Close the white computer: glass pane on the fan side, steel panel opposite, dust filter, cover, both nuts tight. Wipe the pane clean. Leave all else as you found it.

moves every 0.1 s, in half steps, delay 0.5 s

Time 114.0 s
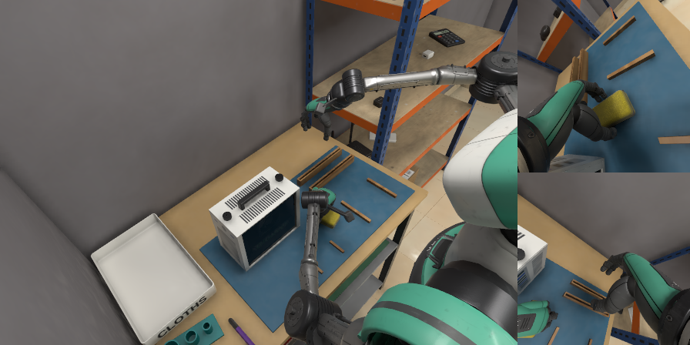C546 R532664454500600500434501575062t515508624i524585626m507585625r490541566l478539559e634614429 L535728422488599508448500414065t515494624i524413626m506413625r490460566l479461560e515675316

L512464438498472493500
L511474426496468492500
L512480418496466492500
L511484416496466492500
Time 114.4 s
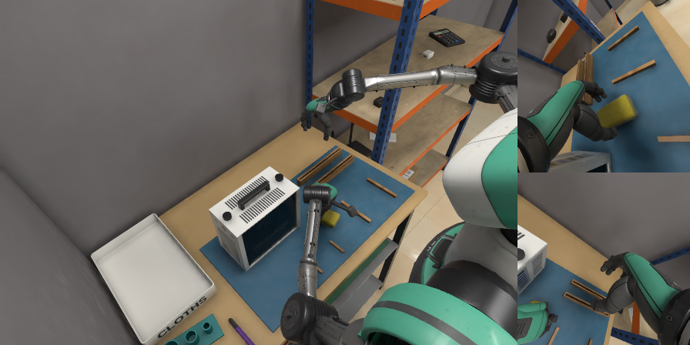C546 R532664454500600500434501575062t515508624i524585626m507585625r490541566l478539559e634614429 L537719419489599507451501413065t515493624i524413626m506413625r490460566l479461560e513675314

L511488416496466489500
L511490423496468492500
L508492433496472492500
L506494452496480495500
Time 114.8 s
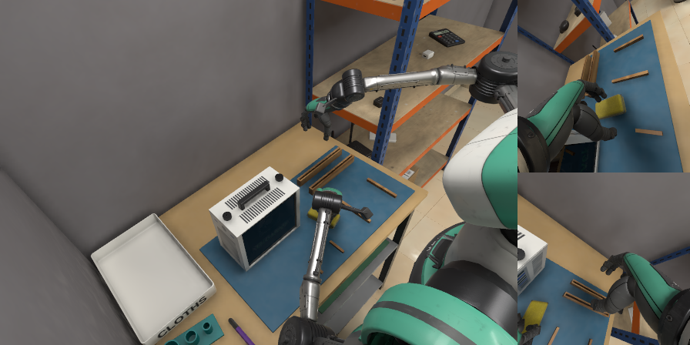C546 R532664454500600500434501575062t515508624i524585626m507585625r490541566l478539559e634614429 L539712406492600504469502405065t515493624i524413626m506413625r490460566l479461560e511679304

L504498465497486498500
L503498482
L502500494498498499500
L500500500
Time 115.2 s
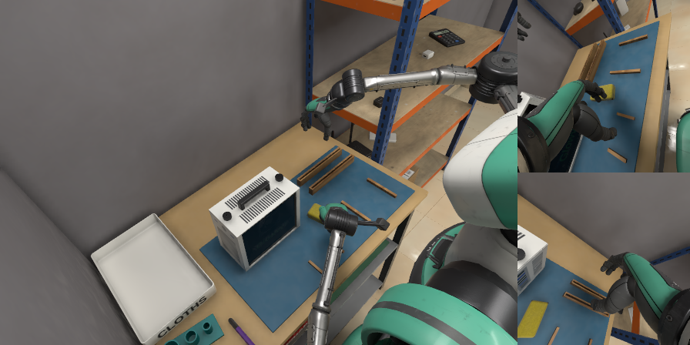C546 R532664454500600500434501575062t515508624i524585626m507585625r490541566l478539559e634614429 L541709390498600502492501400065t515493624i524413626m506413625r490460566l479461560e512684290

hold
hold
hold
hold
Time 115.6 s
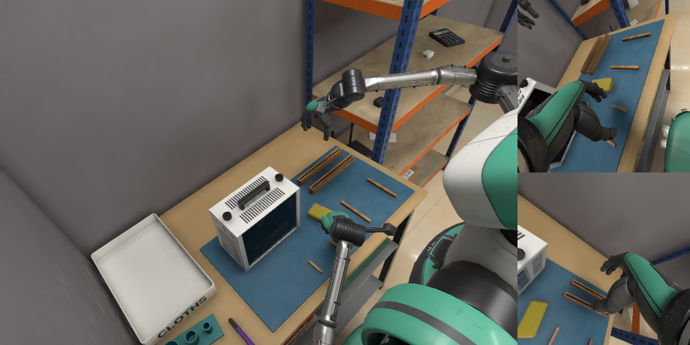C546 R532664454500600500434501575062t515508624i524585626m507585625r490541566l478539559e634614429 L542709384500600500500500400065t515493624i524413626m506413625r490460566l479461560e513685283

hold
hold
hold
hold
